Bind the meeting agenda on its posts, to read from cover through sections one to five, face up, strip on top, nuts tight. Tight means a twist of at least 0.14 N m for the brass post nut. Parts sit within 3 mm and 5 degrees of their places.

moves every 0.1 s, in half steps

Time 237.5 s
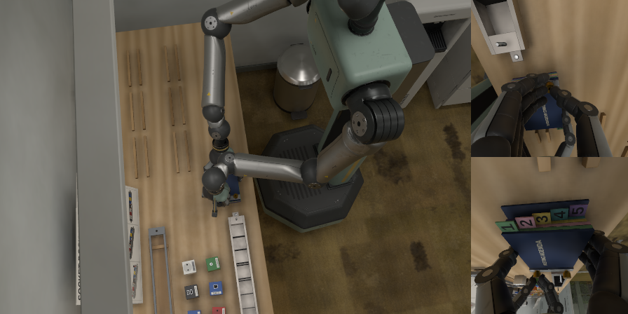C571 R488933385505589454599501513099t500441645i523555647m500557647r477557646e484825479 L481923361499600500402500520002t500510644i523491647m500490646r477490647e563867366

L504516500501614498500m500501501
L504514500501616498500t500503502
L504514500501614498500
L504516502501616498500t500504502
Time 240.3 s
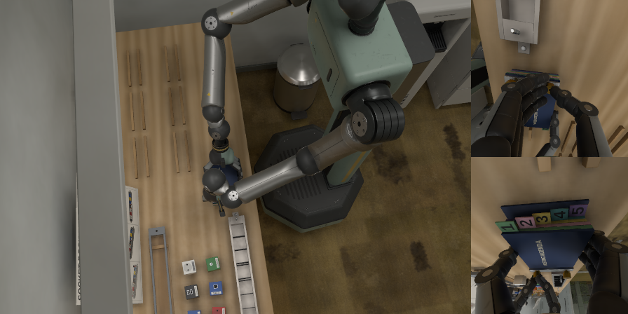C571 R488933385505589455599501513099t500441645i523555647m500557647r477557646e484825479 L481923360500600499401499486002t500510644i523491647m500490646r477490647e560867377

L503514504501524498500e504502488
Lt500511505e503500490
hold
L504510504t500512505m500501500
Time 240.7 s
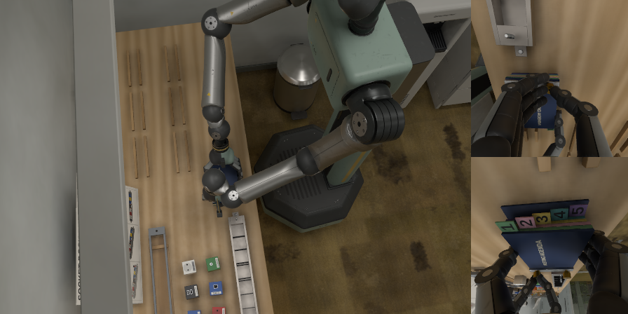C571 R488933385505589455599501513099t500441645i523555647m500557647r477557646e484825479 L481923360500600499400499491002t500510644i523491647m500490646r477490647e560867377

L504496504501498498500
L504482504501488498500
L506478501498452499500e515504514
L511484501498414499500t500496498e528510503
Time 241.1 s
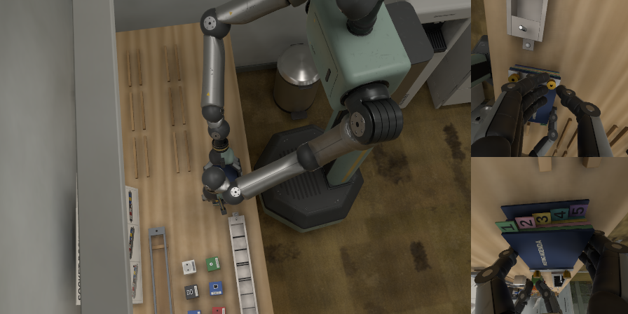C571 R488933385506589454599500513099t500441645i523555647m500557647r477557646e484825479 L482920361500600500406500466012t500520649i523491647m500491646r477490647e561867381

L513492500498398499500t500492497
L511496501498396499500t500492497
L511498501497396501500
L511500501497396501500
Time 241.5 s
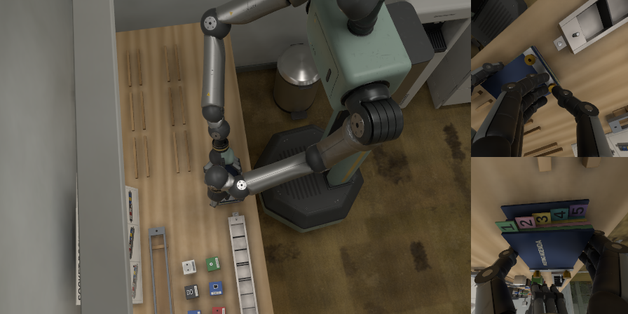C571 R488933385505589455599501513099t500441645i523555647m500557647r477557646e484825479 L484919361500600499459499409004t500513646i523491647m500491646r477490647e568869380

L511500501500396500500
L511498501500396500500t500499499
L513498502498396499500
L511500501497398501500
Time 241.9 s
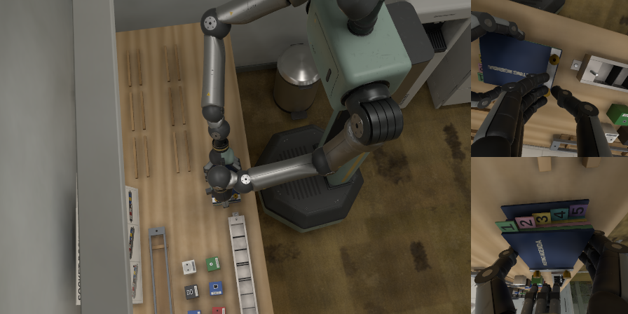C571 R488933385505589455599501513099t500441645i523555647m500557647r477557646e484825479 L487919361500600500537500407003t500511645i523491647m500491646r477490647e573871378

L511500501499396502500
L513500502500396500500
L510498503498396499500
L511498501498398499500
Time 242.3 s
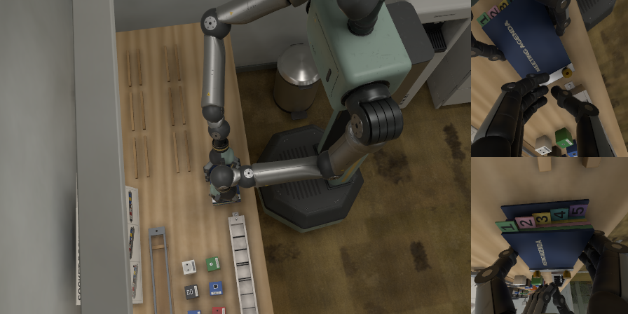C571 R488933385505589455599501513099t500441645i523555647m500557647r477557646e484825479 L489919361500600500593499463003t500511645i523491647m500491646r477490647e577871374

L511498501500398500500
L511498501499396502500
L511498501497394501500
L513500502498394499500
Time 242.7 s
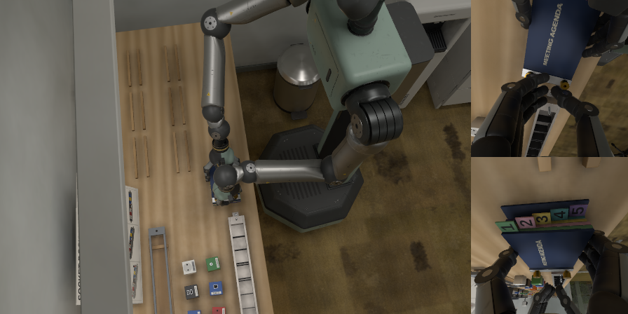C571 R488933385505589455599501513099t500441645i523555647m500557647r477557646e484825479 L491919362500600499592500540003t500511645i523491647m500491646r477490647e580872370

L510500503500396500500
L510498503500396500500
L510498503498394499500
L511498501498396499500
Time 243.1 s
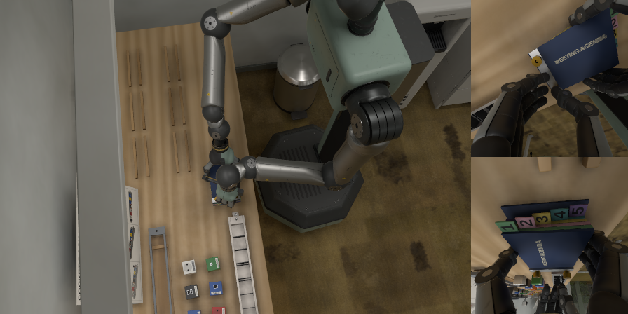C571 R488933385505589455599501513099t500441645i523555647m500557647r477557646e484825479 L493919362500600500535500594003t500511645i523491647m500491646r477490647e580871366

L511498501500394500500
L511498501499394502500
L510498503497396501500
L511498501498396499500
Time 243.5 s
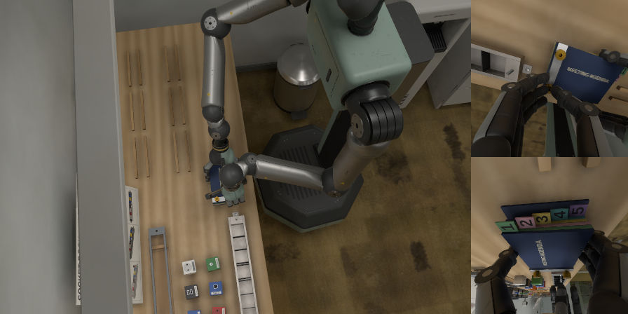C571 R488933385505589455599501513099t500441645i523555647m500557647r477557646e484825479 L495919362500600499457500590003t500511645i523491647m500491646r477490647e580870360

L511498501500396500500
L510498503500396500500
L510498503500396500500
L513498502500396500500e493494483
